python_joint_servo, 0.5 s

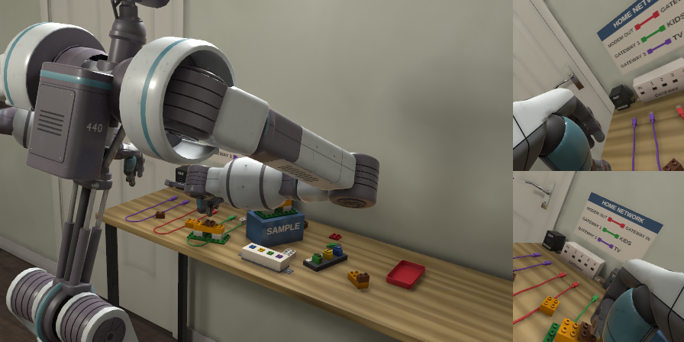R joints 78 25 -105 120 -3 -77 100, 536 142 869, 28 20 -94, 91 24 33, 0, tips 32 56 101, 26 61 154, 8 54 95. L joints -11 75 -5 134 -1 -67 90, 507 454 925, 30 15 -94, -85 -41 -33, 30, tips 21 -33 153, 30 -83 155, 6 -83 155. Torso joints 529. Base. Camera -745 -894 1547, 79 53 -31, 57 -82 5
right.servo_j([1.366, 0.429, -1.841, 2.088, -0.047, -1.341, 1.751])
right.gripper.move(0.000)
right.move_thumb(0.032, 0.056, 0.101)
right.move_index(0.026, 0.061, 0.154)
right.move_middle(0.008, 0.054, 0.095)
left.servo_j([-0.197, 1.307, -0.090, 2.339, -0.025, -1.173, 1.569])
left.gripper.move(0.030)
left.move_thumb(0.021, -0.033, 0.153)
left.move_index(0.030, -0.083, 0.155)
left.move_middle(0.006, -0.083, 0.155)
torso.move(0.529)
base.move(0.000, 0.000, 0.000)

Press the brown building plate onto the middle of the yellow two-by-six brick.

right.servo_j([1.358, 0.423, -1.856, 2.069, -0.063, -1.330, 1.766])
right.move_thumb(0.030, 0.055, 0.099)
right.move_index(0.026, 0.060, 0.153)
right.move_middle(0.008, 0.055, 0.093)
left.servo_j([-0.197, 1.306, -0.091, 2.338, -0.026, -1.172, 1.568])
left.move_thumb(0.021, -0.033, 0.154)
left.move_middle(0.006, -0.084, 0.155)
